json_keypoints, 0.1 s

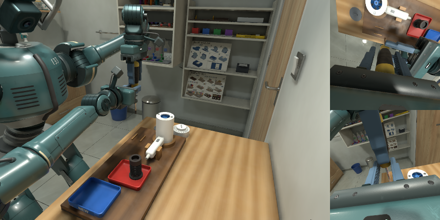R 336 192 271, -2 100 -7, 100 2 -1, 26. L 338 200 302, 0 -1 -100, 6 -100 1, 46. Base. Camera 691 -402 508, -32 84 -43, 93 37 3
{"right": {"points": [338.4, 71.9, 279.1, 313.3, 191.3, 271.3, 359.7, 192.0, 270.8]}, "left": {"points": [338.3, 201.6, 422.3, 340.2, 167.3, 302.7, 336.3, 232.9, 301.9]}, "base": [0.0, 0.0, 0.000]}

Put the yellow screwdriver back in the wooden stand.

{"right": {"points": [338.6, 71.8, 279.2, 320.6, 191.3, 271.4, 352.9, 191.8, 271.1]}, "left": {"points": [338.3, 201.6, 435.3, 340.2, 167.3, 315.7, 336.3, 232.9, 314.9]}, "base": [-0.1, -0.1, 0.000]}
